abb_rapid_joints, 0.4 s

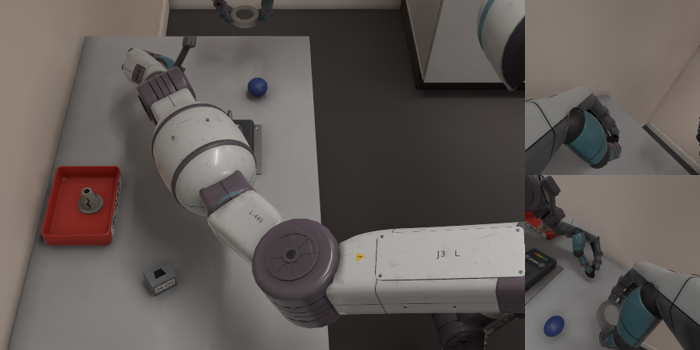R joints 34 130 -50 123 -134 9 -102, 472 -624 147, 0 1 -100, 98 -22 -1, 49, tips 22 21 153, 30 91 154, 6 89 154. L joints 97 -13 -89 61 81 -27 50, 639 -563 80, -44 -63 -64, -82 57 0, 12, tips 21 -40 152, 30 -71 154, 6 -75 154. Torso joints 437. Camera 639 527 1050, -11 -62 -78, -98 18 0
T_ROB_R: MoveAbsJ [34.1,129.5,-49.7,123.4,-133.7,8.7,-101.6], vmax, fine, tool0;
T_ROB_R: g_MoveTo 49.3;
T_ROB_R: Set_thumb [22.2,20.6,153.3];
T_ROB_R: Set_index [30.3,91.3,154.5];
T_ROB_R: Set_middle [5.9,89.1,154.5];
T_ROB_L: MoveAbsJ [96.9,-13.2,-89.5,60.7,81.3,-26.5,50.2], vmax, fine, tool0;
T_ROB_L: g_MoveTo 11.9;
T_ROB_L: Set_thumb [21.4,-40.5,152.4];
T_ROB_L: Set_index [29.6,-70.8,154.3];
T_ROB_L: Set_middle [5.5,-74.9,153.7];
Set_torso [436.7];

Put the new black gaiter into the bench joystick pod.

T_ROB_R: MoveAbsJ [34.1,129.6,-49.7,123.4,-133.7,8.8,-101.5], vmax, fine, tool0;
T_ROB_R: g_MoveTo 34.0;
T_ROB_R: Set_thumb [22.8,38.2,150.4];
T_ROB_R: Set_index [29.1,79.9,152.4];
T_ROB_R: Set_middle [6.6,82.8,152.8];
T_ROB_L: MoveAbsJ [102.9,-6.2,-88.8,76.4,68.3,-30.6,71.4], vmax, fine, tool0;
T_ROB_L: g_MoveTo 0.1;
T_ROB_L: Set_thumb [22.4,-46.4,151.3];
T_ROB_L: Set_index [29.4,-65.9,152.6];
T_ROB_L: Set_middle [5.6,-73.4,153.0];
